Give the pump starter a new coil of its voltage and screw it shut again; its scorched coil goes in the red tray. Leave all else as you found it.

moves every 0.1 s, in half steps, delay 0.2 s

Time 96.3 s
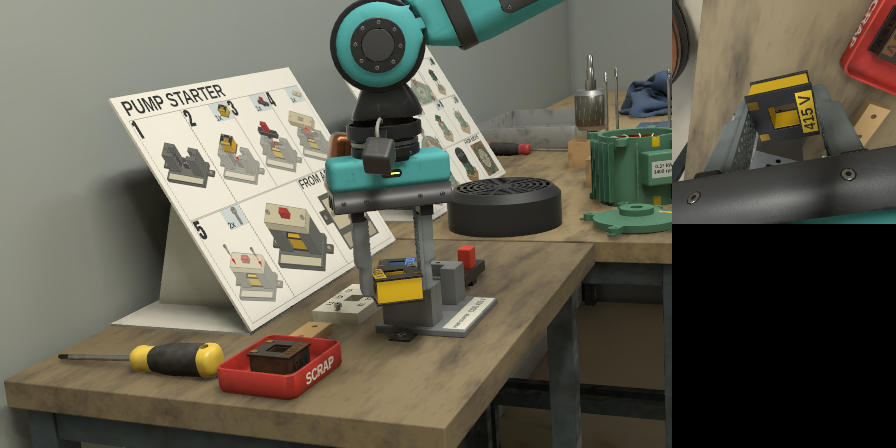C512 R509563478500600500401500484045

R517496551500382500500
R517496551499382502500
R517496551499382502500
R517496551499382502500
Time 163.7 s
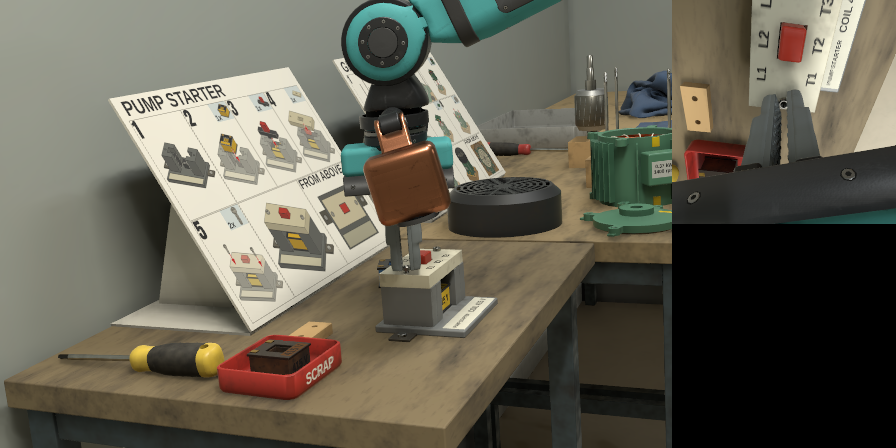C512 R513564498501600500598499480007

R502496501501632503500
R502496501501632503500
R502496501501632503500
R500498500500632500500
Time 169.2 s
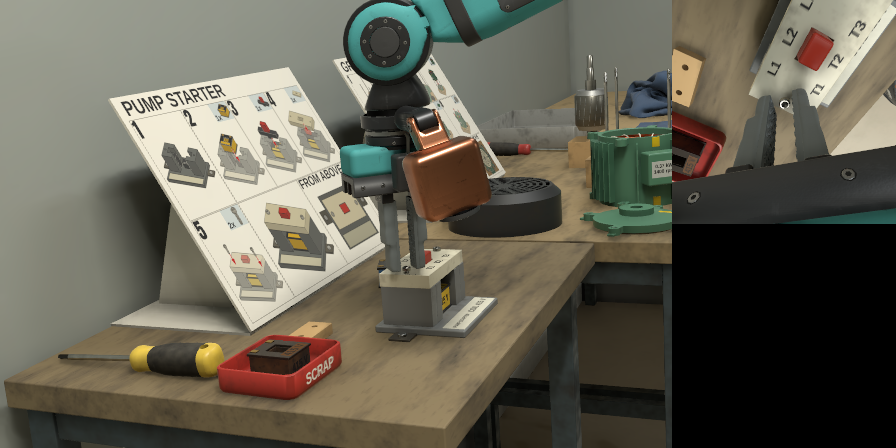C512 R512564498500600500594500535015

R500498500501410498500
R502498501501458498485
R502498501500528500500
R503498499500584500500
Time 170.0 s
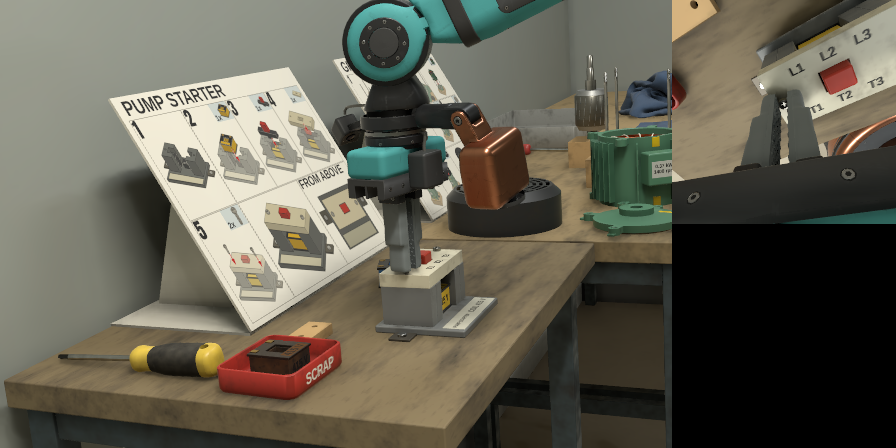C512 R512564498500600500572500569007

R501498498500632500500
R501498498499632502500
R501498498499632502500
R501498498499634502500
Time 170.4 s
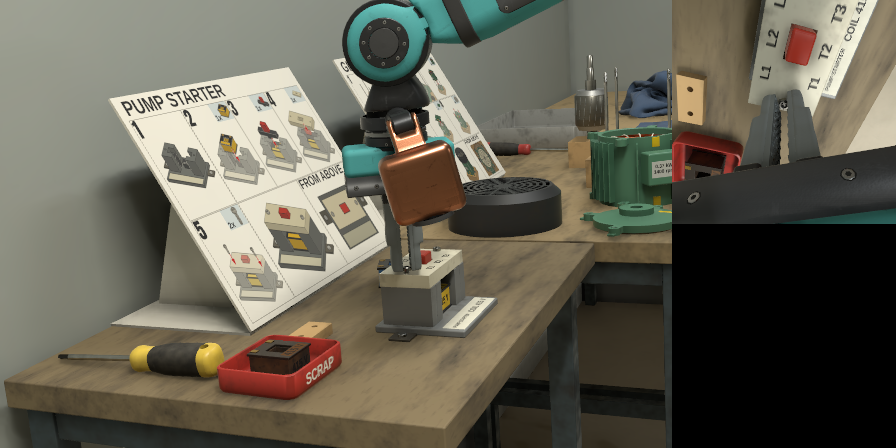C512 R513564498500600500600500493007

R500498500500634500500
R500498500502632501500
R500498500502632501500
R500498500501632503500
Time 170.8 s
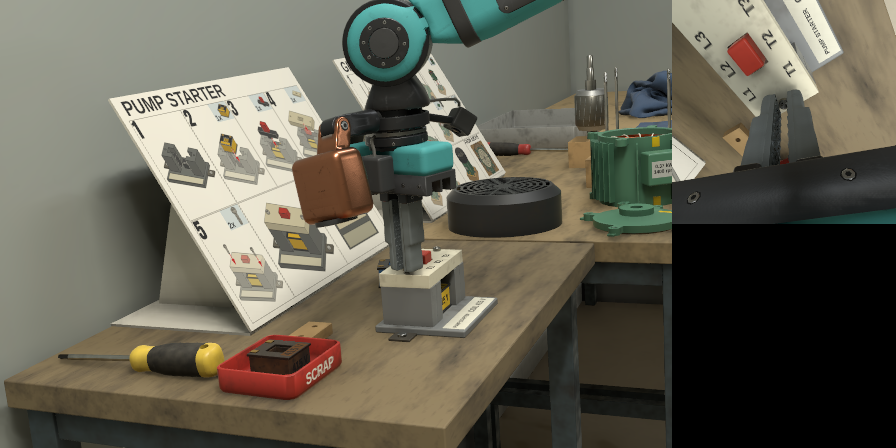C512 R513564498501600500561499421007

R500498500501634503500
R500498500502632501500
R500498500502632501500
R500498500502632501500
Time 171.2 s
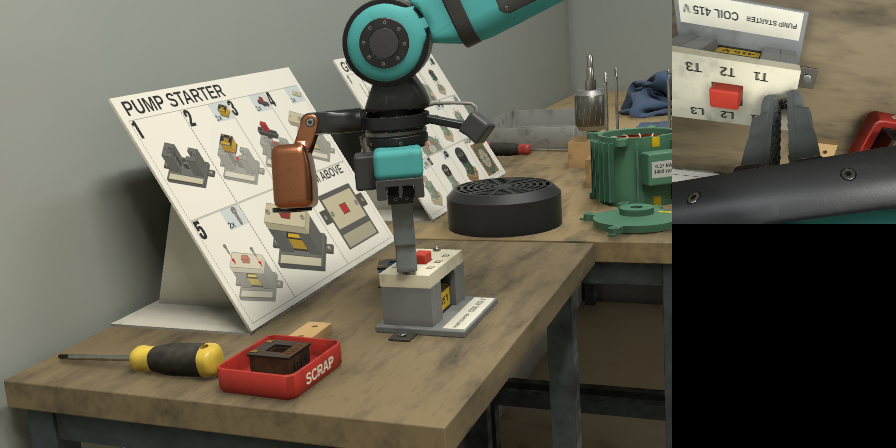C512 R513564498500600500483500401007

R500498500502634501500
R500496500500634500500
R500498500500632500500
R502498501500632500500
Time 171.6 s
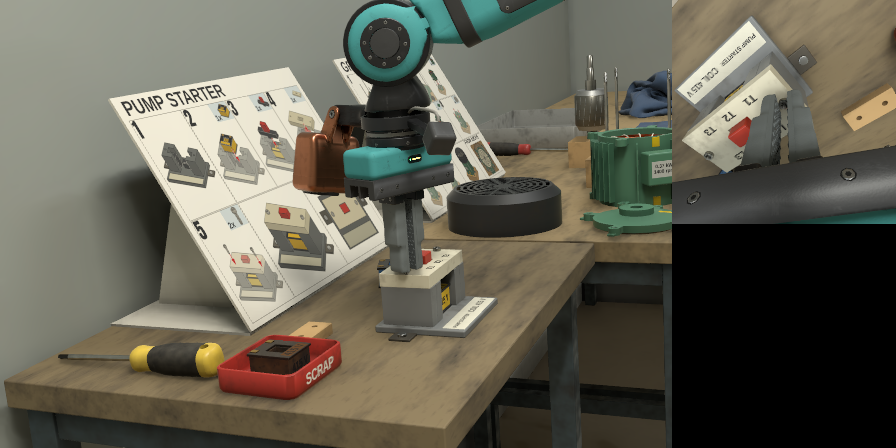C512 R513564498500600500416500446007

R502498501501632498500
R502496501501632498500
R502498501501632498500
R502498501500634500500
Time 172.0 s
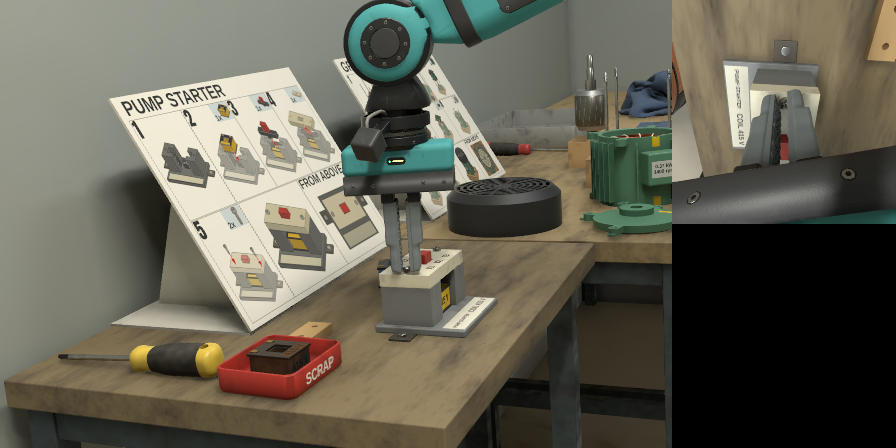C512 R513564498500600500403500526007

R502498501500634500500
R502496501500628500500
R502496501500590500500
R502496501500546500500
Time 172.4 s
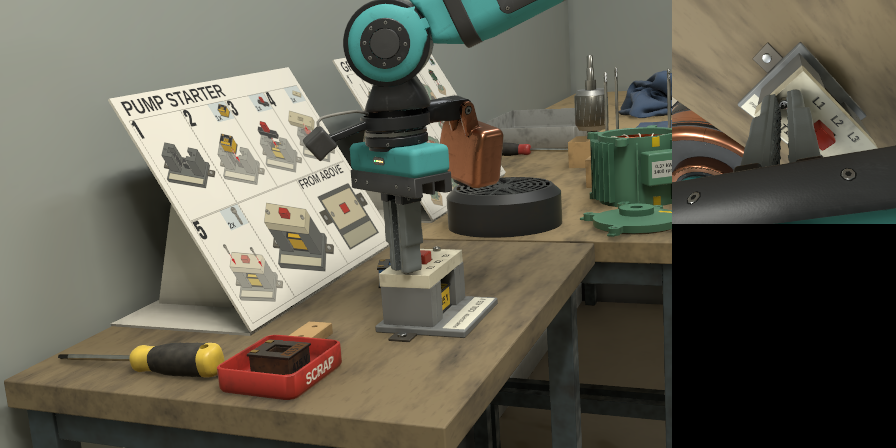C512 R512564498500600500455500589007

hold
hold
hold
R503496499500454500510
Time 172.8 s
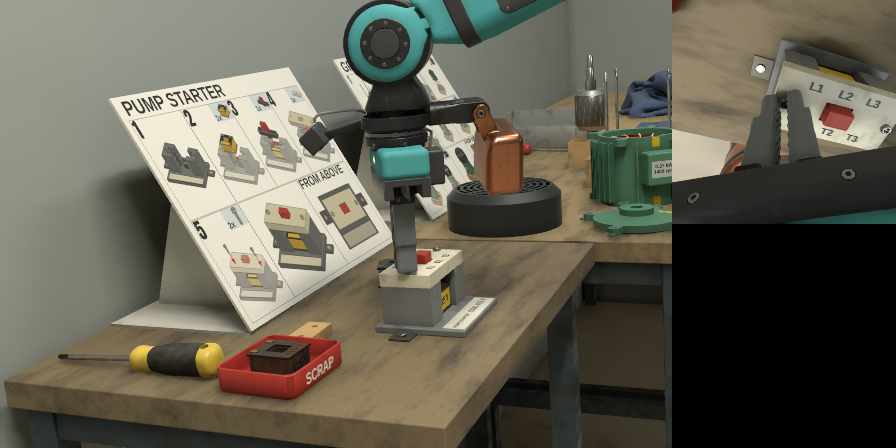C512 R512564498500600500493500600007

R503496499500408500507
R502498501500374500500
R502498501500368500500
R500498500500366500500
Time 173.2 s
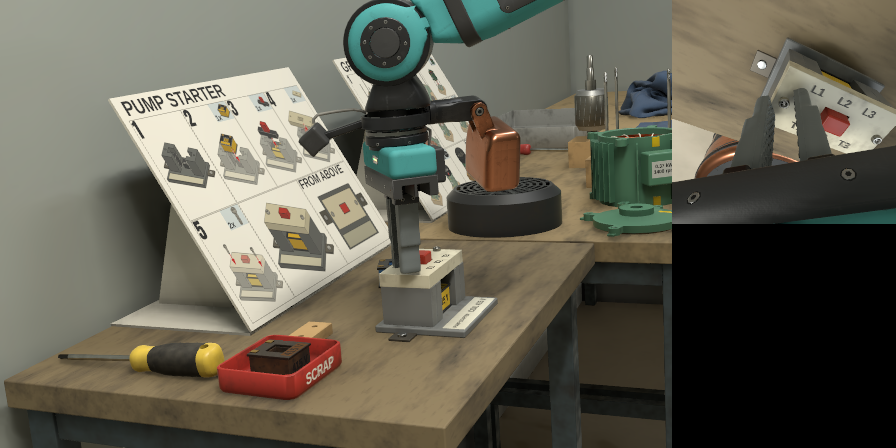C512 R513564498500600500469500595015

R501498498500368500500
R501498498502368501500
R503498499502368501500
R502498501499366502500
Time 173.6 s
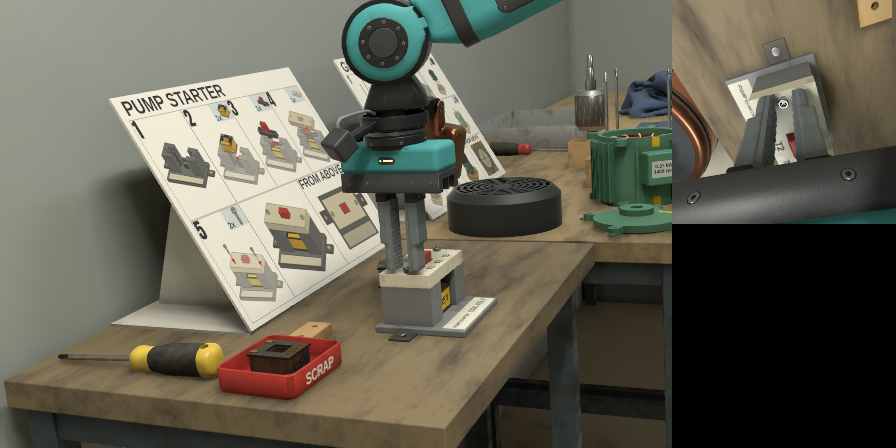C512 R512564498501600500409501542014

R502498501500366500500
R502498501500368500500
R503496499500368500500
R503496499499368502500
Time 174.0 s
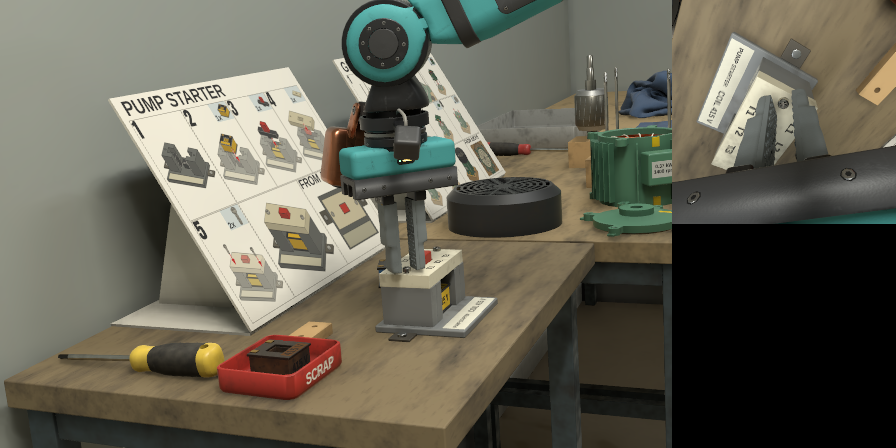C512 R512564498500600500408500461014

R502498501499368502500
R502498501499368502500
R502498501500368500500
R502496501500366500500
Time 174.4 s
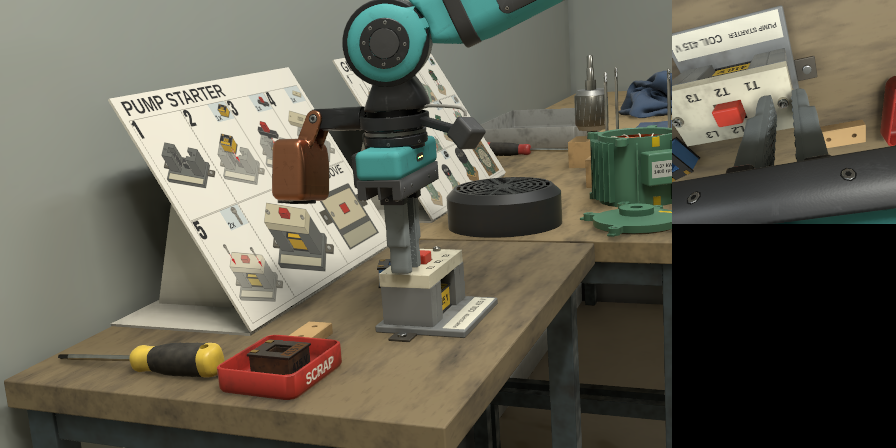C512 R512564498500600500467500406014

R503498499498366499500
R502498501498368499500
R502498501500368500500
R502498501500368500500
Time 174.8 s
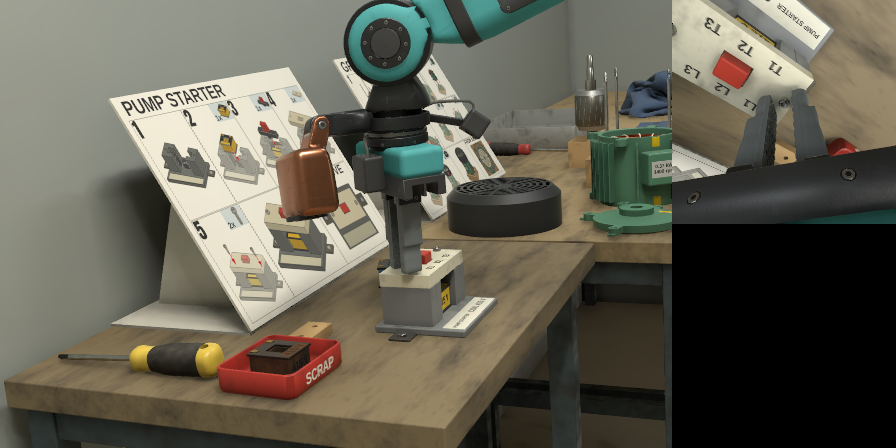C512 R512564498500600500548500412014

R503496499500366500500
R501498498500368500500
R500498500500368500500
R502498501500368500500
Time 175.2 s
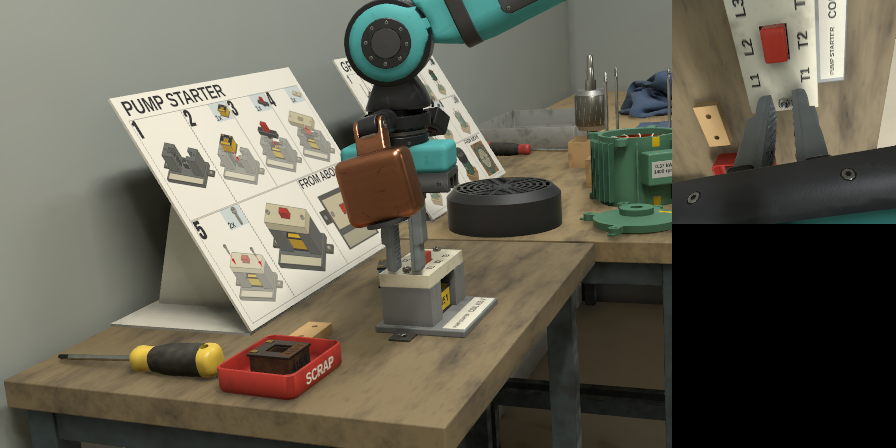C512 R513564498500600500597500476014

R502498501501366498500
R503496499501366498500
R501498498501374498500
R501498498500414500500
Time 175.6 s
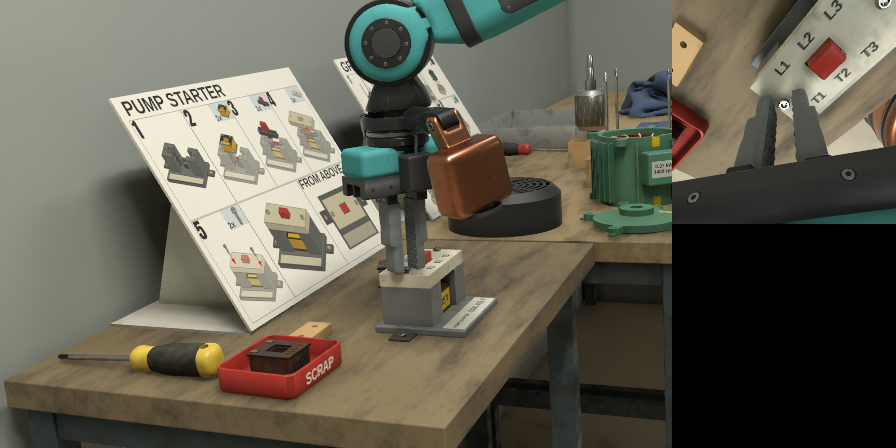C512 R513564498499600500583501556014

R502498501500466500485
R502498501500536500500
R503496499500590500500
R503496499500622500500
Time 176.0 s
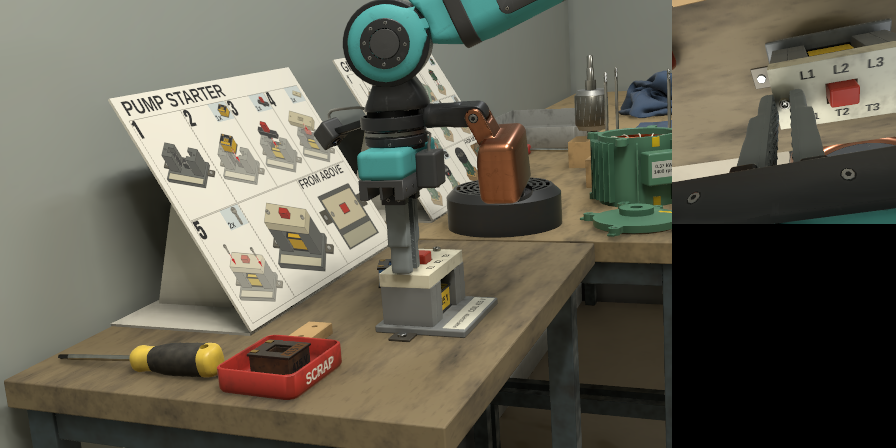C512 R512564498500600500539500592008

R503496499500632500500
R503496499500634500500
R501496498499632502500
R501496498499632502500
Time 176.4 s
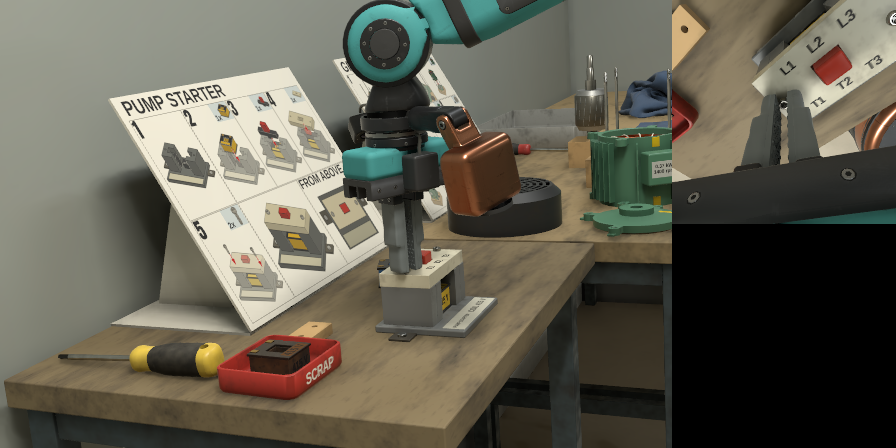C512 R513564498500600500586500551007

R501496498499632502500
R500496500499634502500
R500496500499632502500
R500496500499632502500
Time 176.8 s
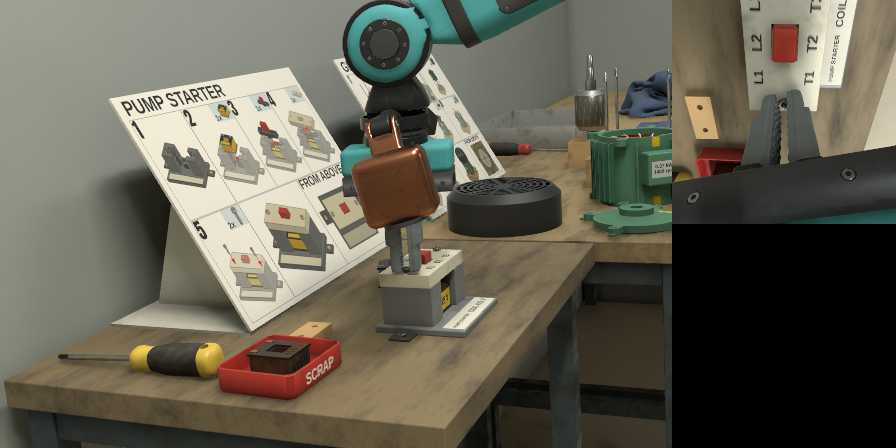C512 R513564498500600500595500470007

R500496500502632501500
R500496500502634501500
R500496500502634501500
R500496500501632503500
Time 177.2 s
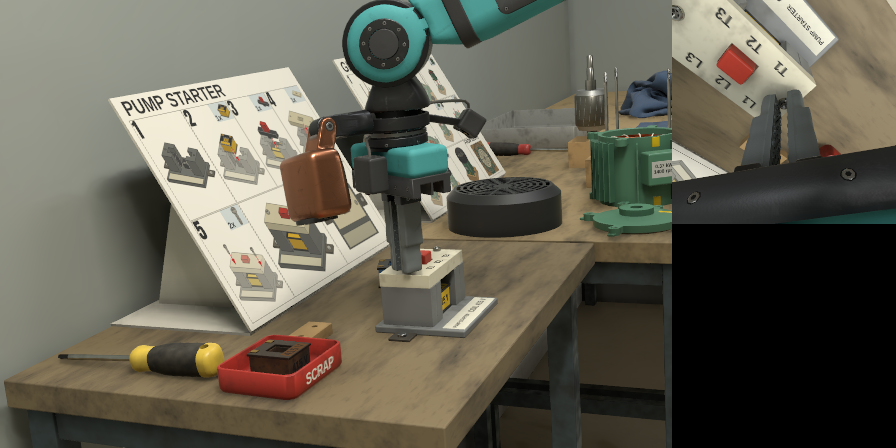C512 R513564498501600500542500409007

R500496500501632503500
R500496500502632501500
R500496500502632501500
R500496500502632501500
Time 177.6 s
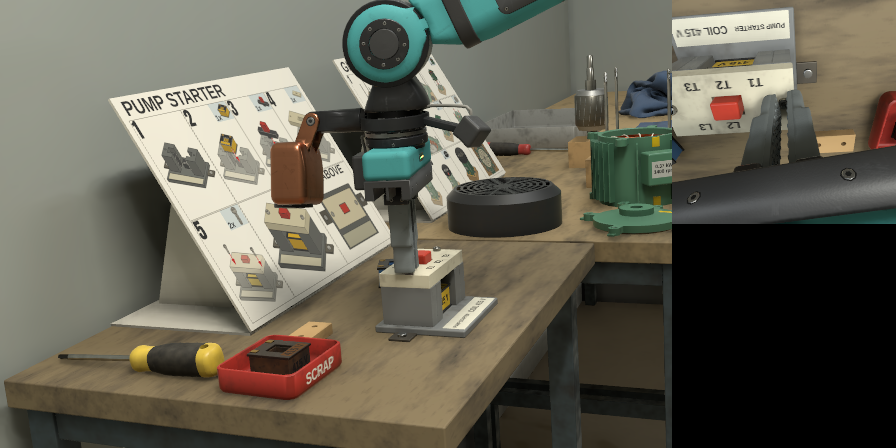C512 R513564498500600500461500408007

R500496500502634501500
R500496500500634500500
R502496501500632500500
R502496501500632500500
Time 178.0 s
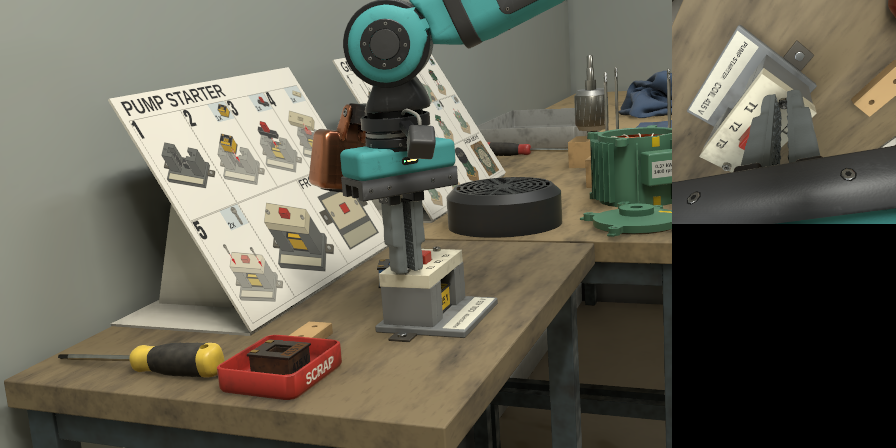C512 R513564498500600500406500467007

R502496501500632500500
R502496501500634500500
R502496501500632500500
R502496501500632500500
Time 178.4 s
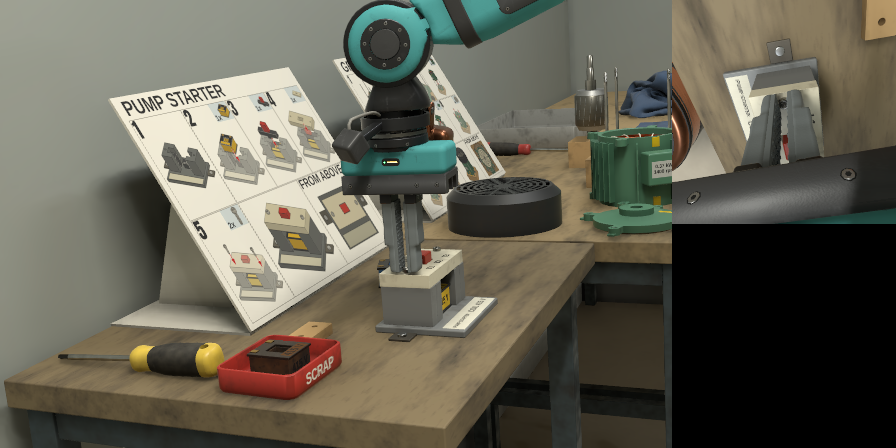C512 R513565498500600500412500547007

R502496501500624500500
R502496501500588500500
hold
hold
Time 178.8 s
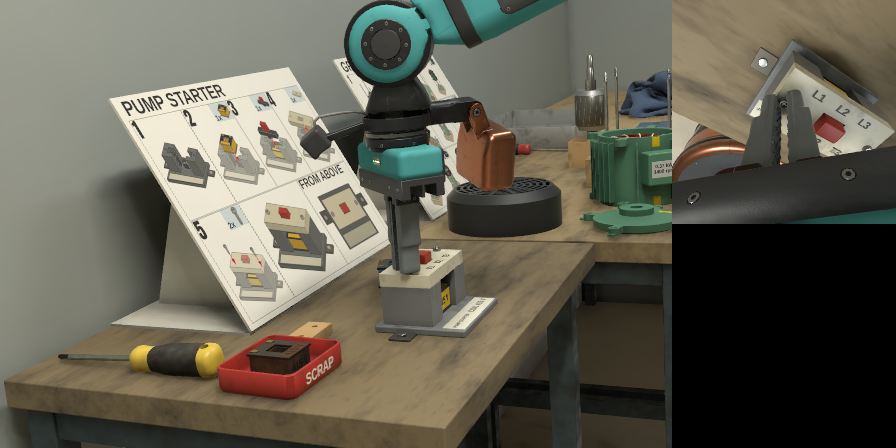C512 R512565498500600500474500597007

hold
hold
R502496501500454500510
R502496501500408500507
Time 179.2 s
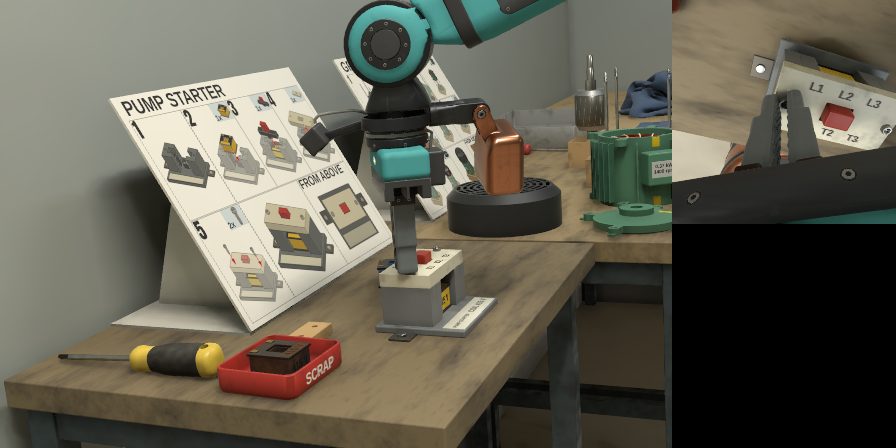C512 R512565498500600500493500600007

R503498499500374500500
R501498498500368500500
R501498498500368500500
R500498500500368500500
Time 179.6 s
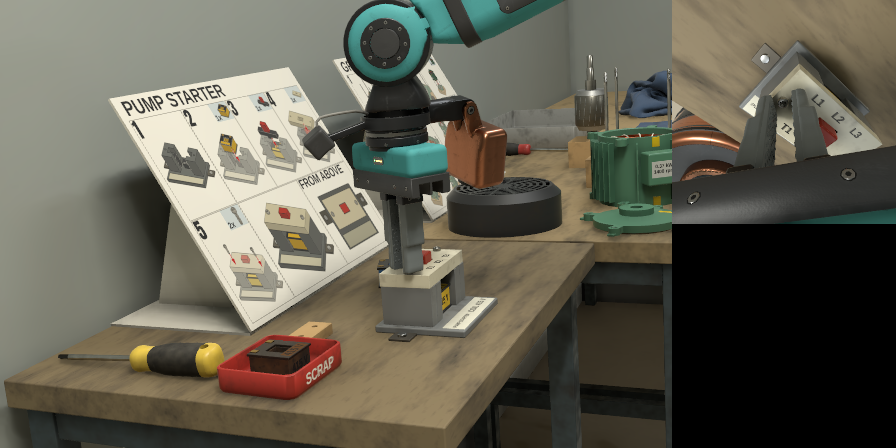C512 R513564498500600500442500581014

R502498501500368500500
R502498501502366501500
R503498499501366503500
R503498499499366502500
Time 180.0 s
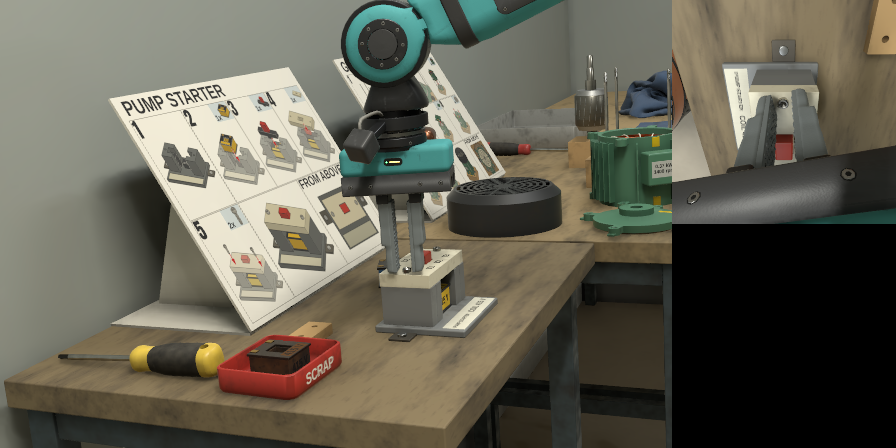C512 R512564498501600500401501512014

R503496499500368500500
R502496501500368500500
R502498501500368500500
R502498501499368502500
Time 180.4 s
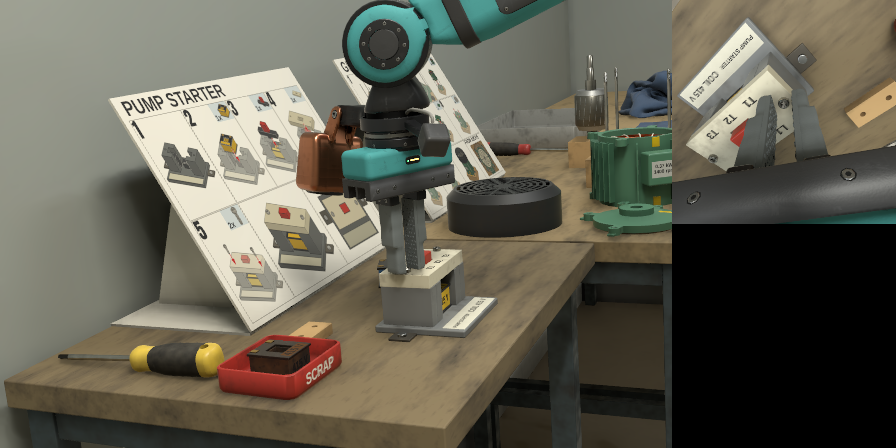C512 R513564498500600500425501434014

R502498501499368502500
R503496499499368502500
R503498499500368500500
R503498499500368500500
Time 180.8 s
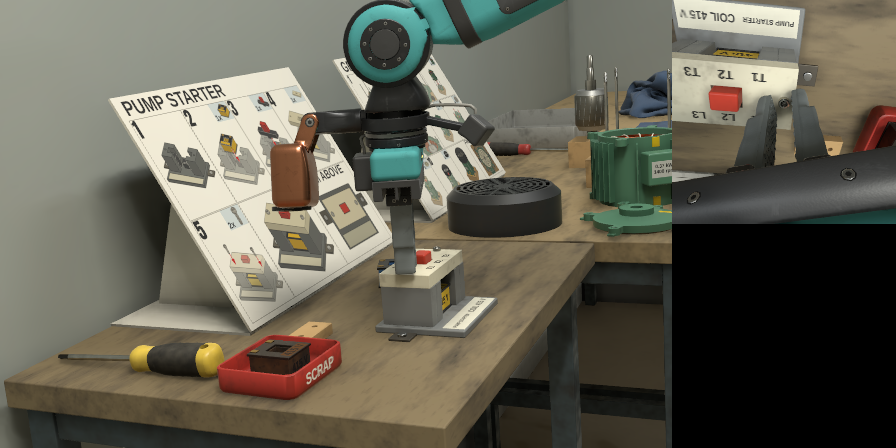C512 R512564498500600500498500400014

R500498500500366500500
R502498501498366499500
R502498501498368499500
R502498501500368500500
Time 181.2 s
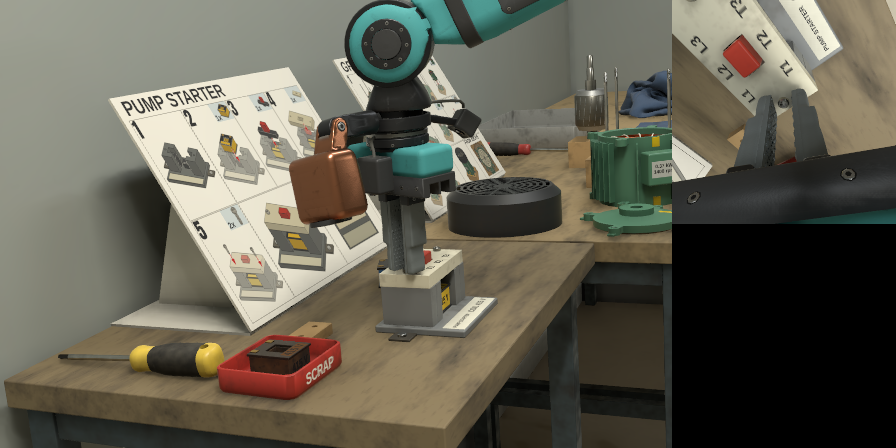C512 R512564498499600500573501431014

R500496500500368500500
R501496498500366500500
R503498499500368500500
R502498501500368500500
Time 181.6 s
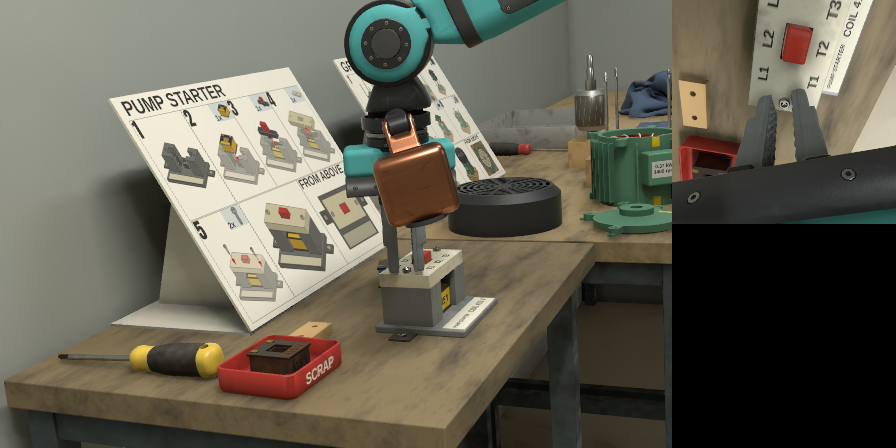C512 R512564498500600500600500507014

R502498501500368500500
R500498500501374498500
R503498499501412498500
R503498499500464500485
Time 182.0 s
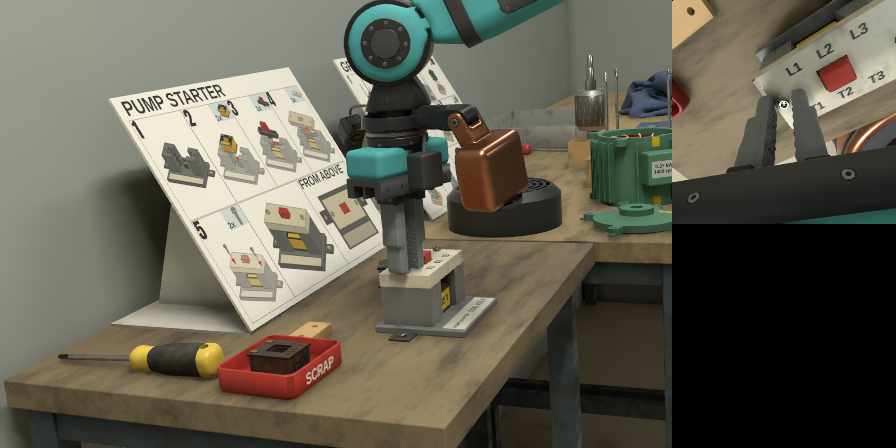C512 R512564498500600499562501578014

R503498499500536500500
R500498500502590501500
R500498500502622501500
R500498500500632500500
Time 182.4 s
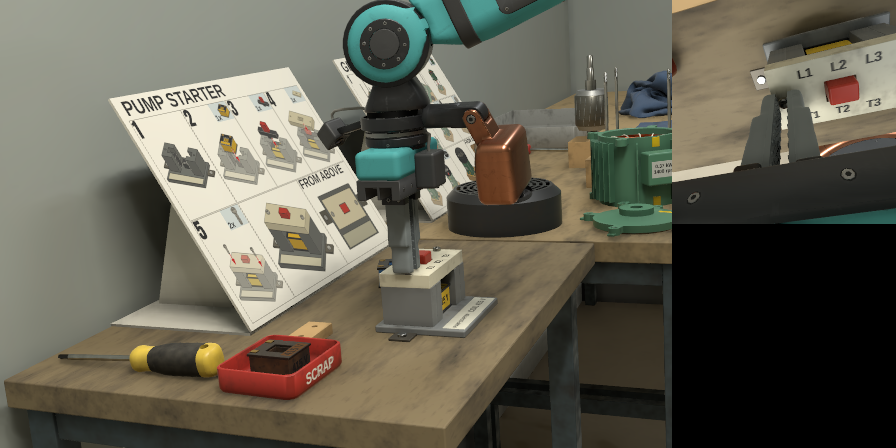C512 R513565498500600500551500586007

R500498500499634502500
R500498500499634502500
R500498500499632502500
R500498500499632502500
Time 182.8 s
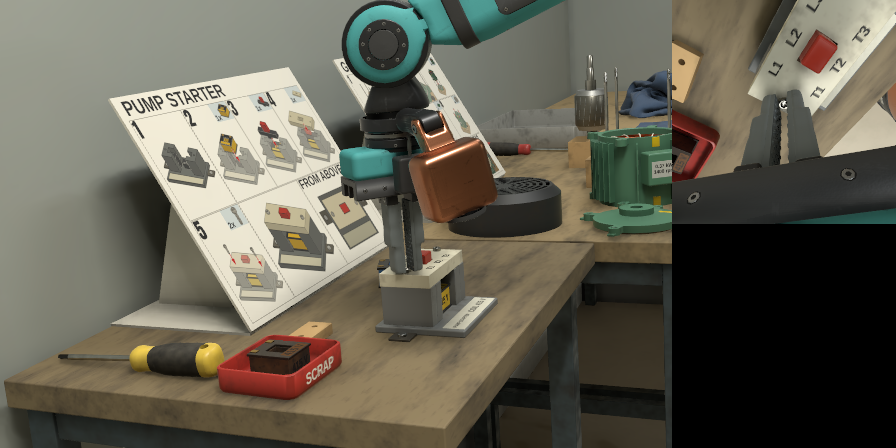C512 R513565498501600500598499521007

R500498500499632502500
R500498500502632501500
R500498500502632501500
R500498500502634501500
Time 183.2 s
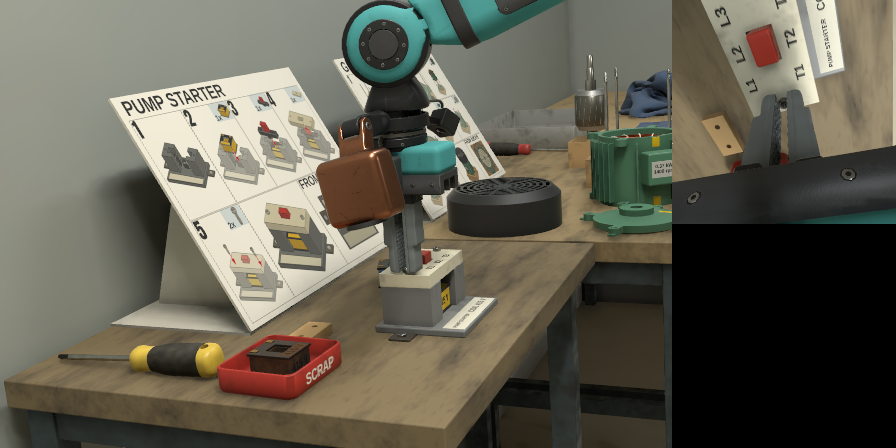C512 R513565498501600500582499442007

R500498500501634503500
R500498500501634503500
R500498500501632503500
R500498500502632501500
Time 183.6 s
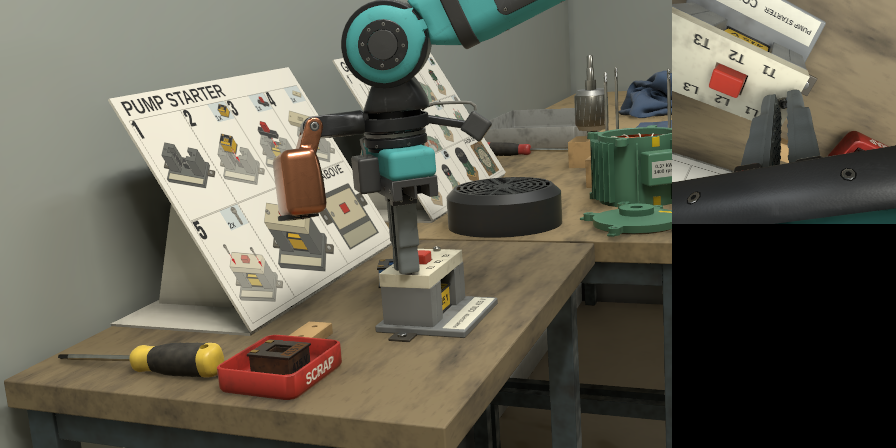C512 R513565498501600500512500401007

R500498500502632501500
R502498501502632501500
R502498501502632501500
R502496501500632500500
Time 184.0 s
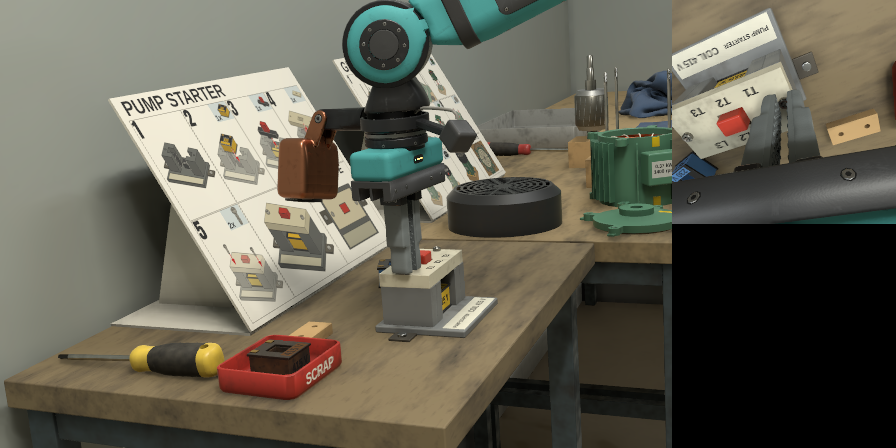C512 R513565498500600500435500424007

R500498500500634500500
R500498500500634500500
R500498500501632498500
R500496500501632498500
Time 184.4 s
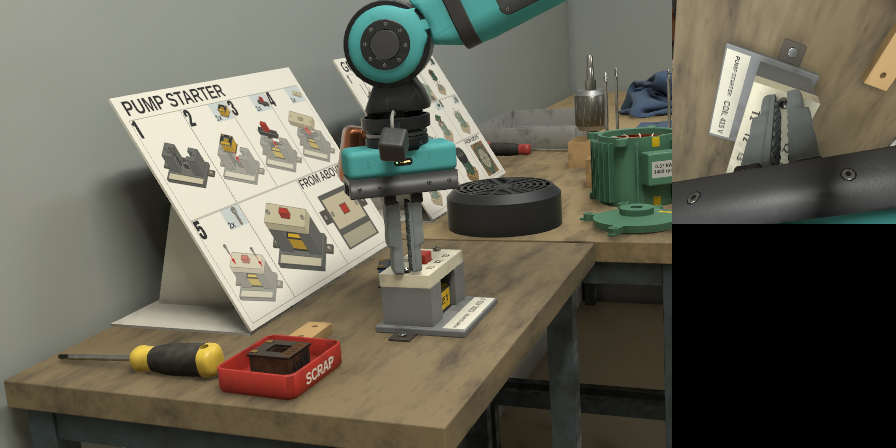C512 R513565498500600500400500497007

R500498500500632500500
R500498500500632500500
R500496500500632500500
R500496500500626500500
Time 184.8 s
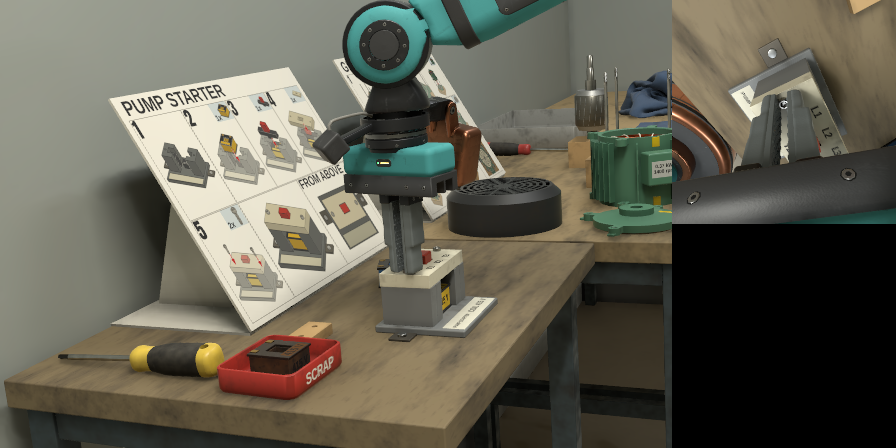C512 R513565498500600500431500572007

R500496500500588500500
hold
hold
hold
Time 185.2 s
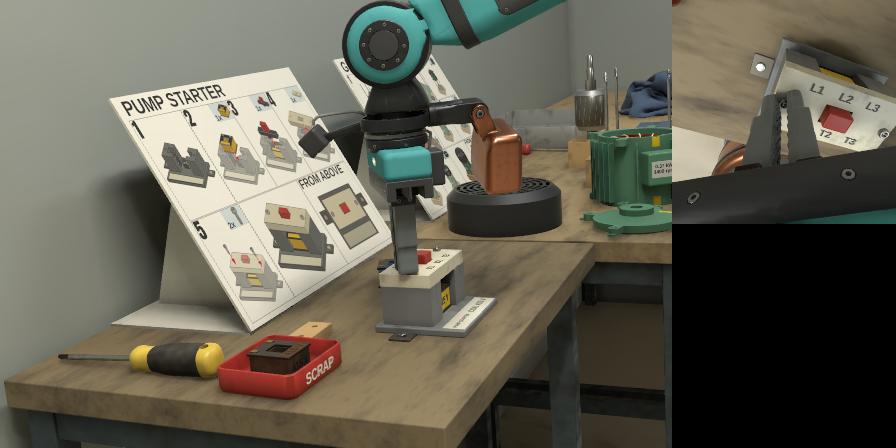C512 R513565498501600500491500600007

hold
R500496500499454502510
R500496500499408502507
R502498501499374502500
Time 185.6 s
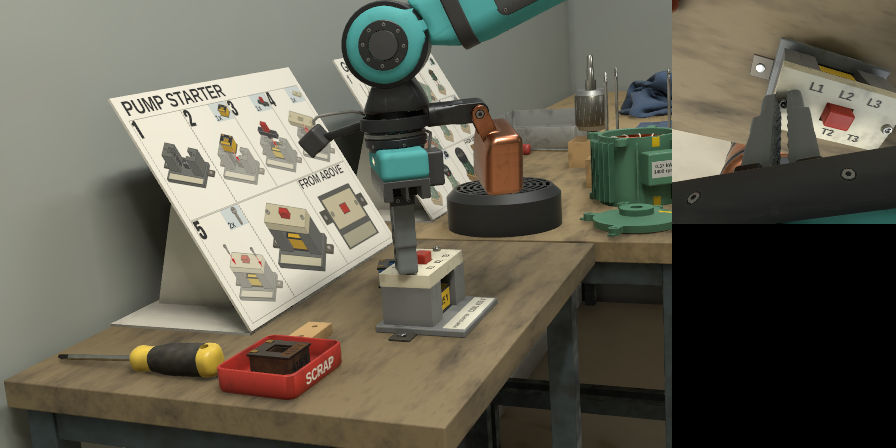C512 R513565498501600500492500600007

R503498499500366500500
R503498499502366501500
R503498499502366501500
R502498501499368502500
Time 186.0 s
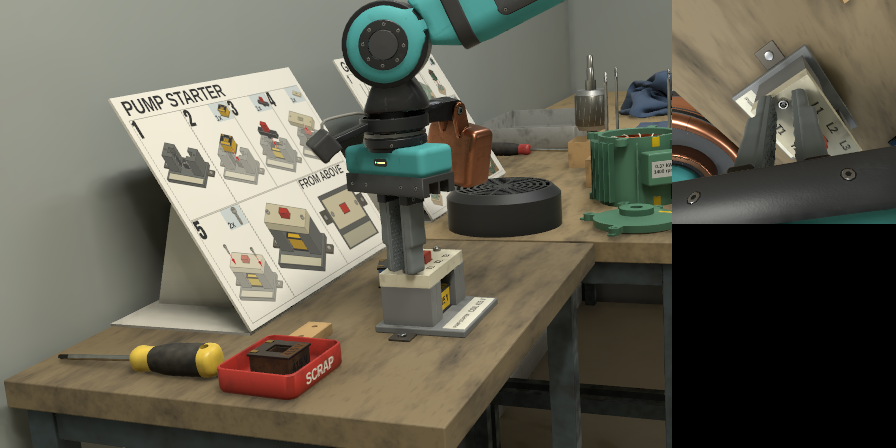C512 R512565498501600500426501568014

R502496501500368500500
R502496501500368500500
R503498499500366500500
R503498499499368502500
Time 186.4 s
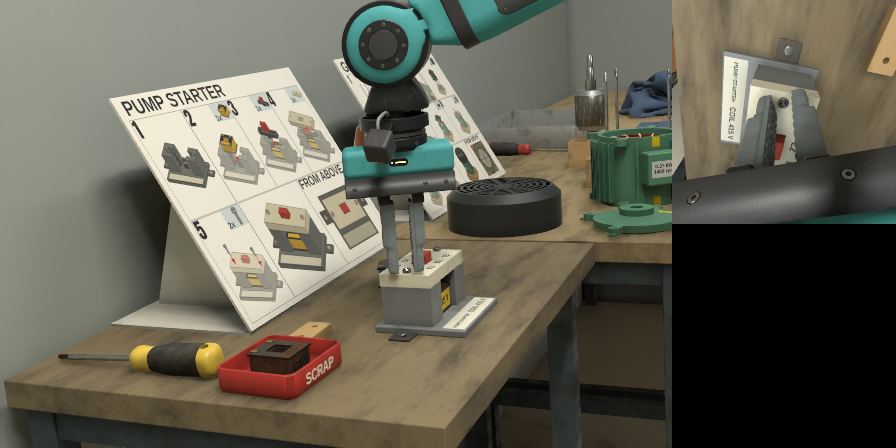C512 R512565498501600500400501491014

R503498499499368502500
R502496501499368502500
R502498501500366500500
R500498500500368500500
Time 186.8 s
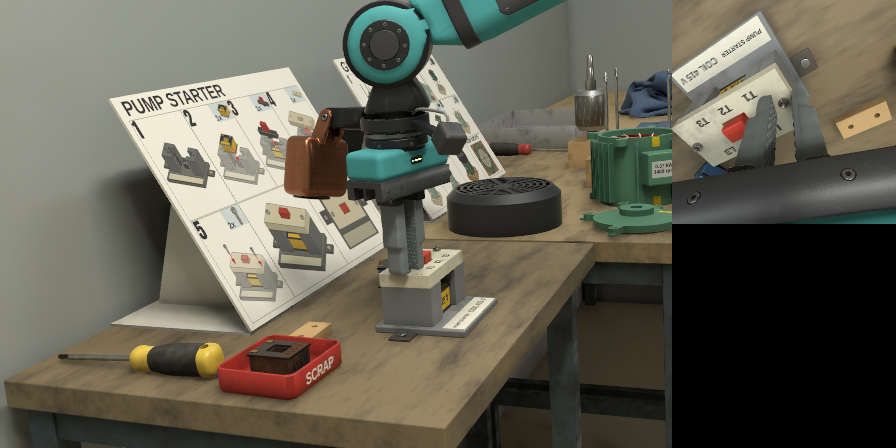C512 R513565498500600500440500420014

R501498498500368500500
R502496501500368500500
R502498501498366499500
R502498501498368499500
